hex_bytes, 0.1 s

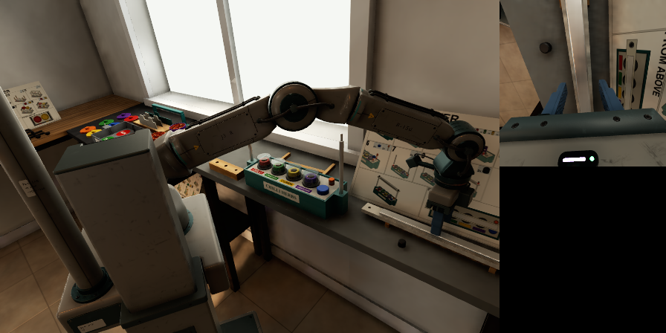R 392 558 579, 0 100 0, 74 0 67, 51. Base. Camera 624, -7 50 86, 99 14 0

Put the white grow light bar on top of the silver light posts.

80180680980080080088D800800800
